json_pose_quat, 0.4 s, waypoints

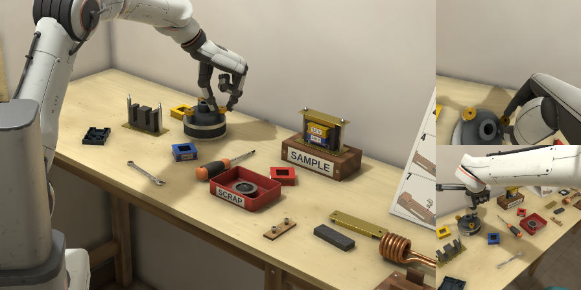R 644 -423 87, 1 0 -100, 24 -97 1, 9, tips 21 45 176, 22 86 178, 9 64 89, -14 61 79, -31 59 72. Base. Camera -1066 -263 799, 90 -8 -43, -8 -100 1
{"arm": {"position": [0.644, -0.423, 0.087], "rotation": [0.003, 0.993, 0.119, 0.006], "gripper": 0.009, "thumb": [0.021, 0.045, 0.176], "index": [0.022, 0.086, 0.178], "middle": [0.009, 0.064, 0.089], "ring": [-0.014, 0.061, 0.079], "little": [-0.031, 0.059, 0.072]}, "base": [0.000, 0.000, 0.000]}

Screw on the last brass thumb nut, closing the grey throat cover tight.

{"arm": {"position": [0.644, -0.422, 0.088], "rotation": [0.002, 0.970, 0.242, 0.004], "gripper": 0.010, "thumb": [0.021, 0.043, 0.176], "index": [0.022, 0.088, 0.178], "middle": [0.009, 0.063, 0.090], "ring": [-0.014, 0.060, 0.080]}}
